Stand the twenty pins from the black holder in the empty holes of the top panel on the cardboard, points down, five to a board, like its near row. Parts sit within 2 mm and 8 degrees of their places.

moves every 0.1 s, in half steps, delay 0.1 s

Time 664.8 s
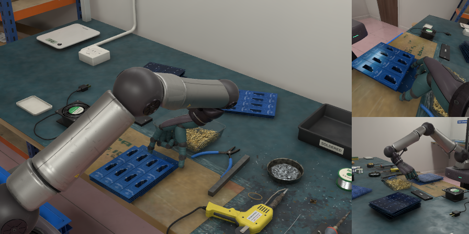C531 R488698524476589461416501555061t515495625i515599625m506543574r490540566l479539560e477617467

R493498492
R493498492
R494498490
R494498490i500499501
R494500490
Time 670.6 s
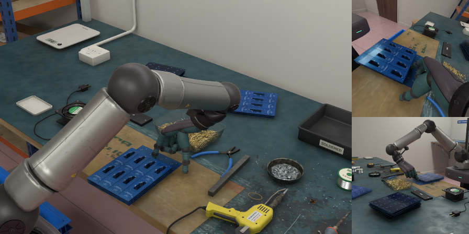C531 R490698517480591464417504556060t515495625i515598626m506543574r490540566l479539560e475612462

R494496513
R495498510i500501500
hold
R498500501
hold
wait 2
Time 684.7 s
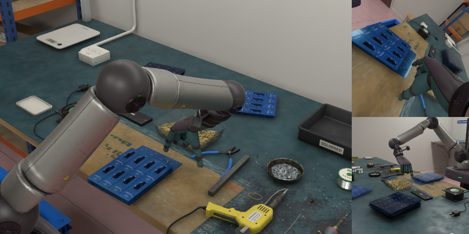C531 R500694519498600497418500557069t516491624i515606624m506544574r491540566l479538558e472605450

R498496501500498500500t500514501i500489502l500501502
R498492501500494500500t500516501i500489502
R494486502498488501500t500513499i500487500
R489484504497482503500t500508493i500489492
R478484509495476504500t500511486i500489488
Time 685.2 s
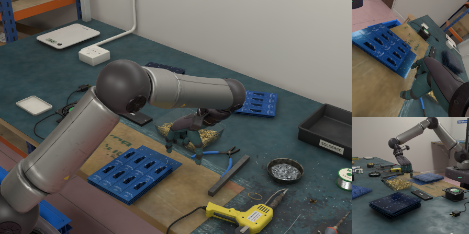C531 R500692520498600496415500553048t515504624i515591625m506544574r491540566l478539560e472605452

R470486511493470505500t500510485i501489484
R463490514493466503500t501511488i502490489
R461494515491464504500t501512494i501490494
R463500514493466505500t501511498i501491499
R468502512493470505500t501510500i501488500
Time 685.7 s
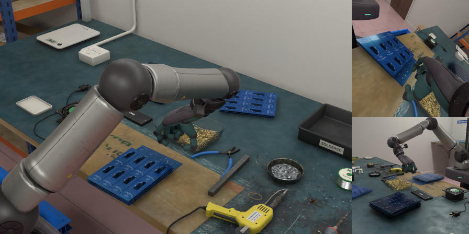C531 R493690522496599490405500532021t517522606i517572608m506544574r491540566l478539560e473608458

R475504507495476504500t501506500i501490500
R482504505496484501500i501495500
R490506502498490501500t500502500
R496506500t500498499i501495498m500500499r500500499l501500499
R497506499t500499500i500498500m501500500r499500500l501500500
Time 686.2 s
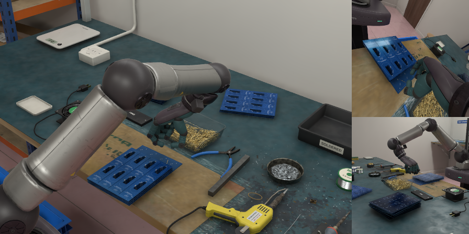C531 R489691524496599487402498517008t517531607i518563608m506544574r491540566l478539560e473610462

R499504498t500501499i500498499
R499504498t501507497i501495497m500500499r500501498l500500499
R499506498t500503500i500501500m500500501r500501500l499500500
R499506498t500503500i500498500m499500500l500500499
R499506498t499499502i499503502m500500501r500500501l500500501
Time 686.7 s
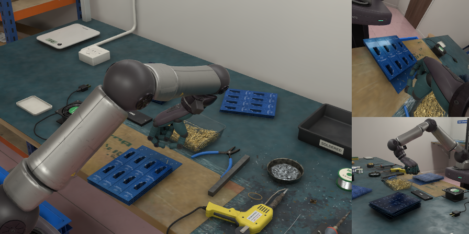C531 R489693524496599487401498517002t518534605i519559606m506543574r490541565l478539559e473611462

R500504500t500499501
R500506500
R500506500
R499506498
R499504498
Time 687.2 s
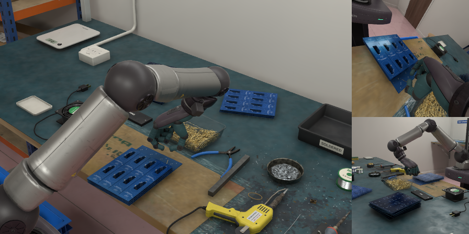C531 R489694524496599487401498517004t518533606i518561608m506543574r490541566l478539560e474611462

R499504498
R499504498
hold
hold
hold
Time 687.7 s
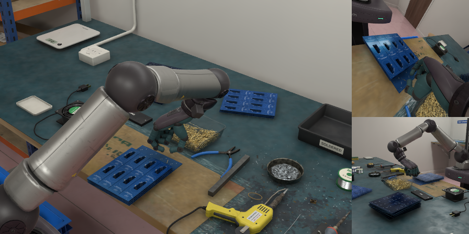C531 R489695524496599487401498517004t518533606i518561608m506543574r490541566l478539560e474611463

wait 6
R493488503513498499500
R486478508526496501500
R477470513537494501500
R473470519539492502500
R469476525537492503500
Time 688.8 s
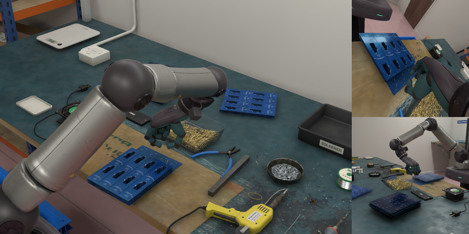C531 R486691527496600504401495513004t518533606i518561608m506543574r490541566l478539560e473607456

R467480530537494503500
R462484536537496503500
R459486539540496504500
R458490542538496505500
R459496544538496505500
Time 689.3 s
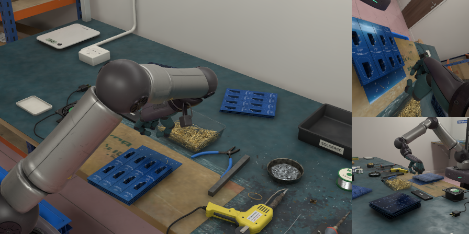C531 R477688537492594535401489507004t518533606i518561608m506543574r490541566l478539560e472605450

R462500545538496505500
R463504542539496506500e521516488
R468506540539496506500
R471510537537496507500
R476516533537498507500
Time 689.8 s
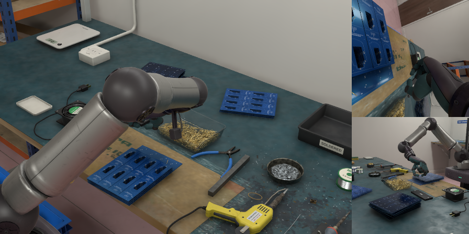C531 R470689547488581557401485501004t518533606i518561608m506543574r490541566l478539560e477609447

R481518529537498507500
R487522522538498509500e554566473
R494524517535498508500e560580466
R499518509526500505500
hold
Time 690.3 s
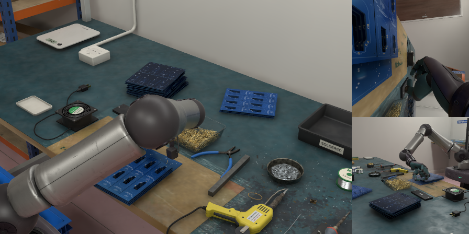C531 R467693553483563576402479495004t518533606i518561608m506543574r490541566l478539560e487622442

hold
hold
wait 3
R498488494489500498500
R499480487476500494500
R504474481467500491500
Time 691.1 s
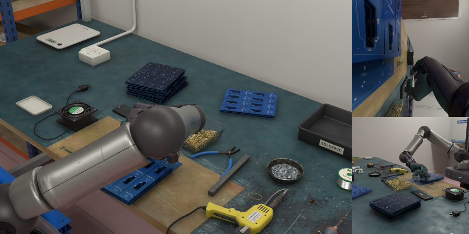C531 R467692552483566573402480496004t518533606i518561608m506543574r490541566l478539560e486620442

R510476475463502493500
R516480468463502493500
R522484464463502493500
R527488460463502493500
R531494458461504494500
